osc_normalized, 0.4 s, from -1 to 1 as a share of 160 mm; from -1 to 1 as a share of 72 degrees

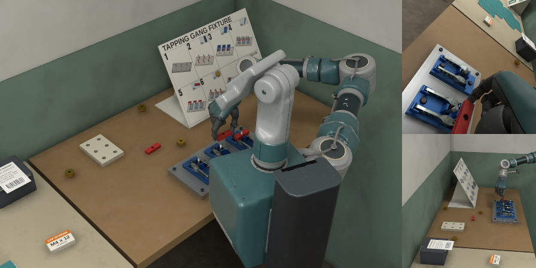R 492 -100 99, 1 2 -100, -26 97 2, 33, tips 15 14 124, 15 79 125, 6 45 63, -10 42 56, -22 41 51. Base. Camera -713 475 1159, 72 -30 -62, -38 -92 0

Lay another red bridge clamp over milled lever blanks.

[-0.062, 0.063, -0.042, -0.001, -0.003, 0.044, 0.63, 0.000, 0.000, 0.000, 0.000, 0.000, 0.000, 0.000, 0.000, 0.000, 0.000, 0.000, 0.000, 0.000, 0.000, 0.000, 0.000, 0.000, 0.000]
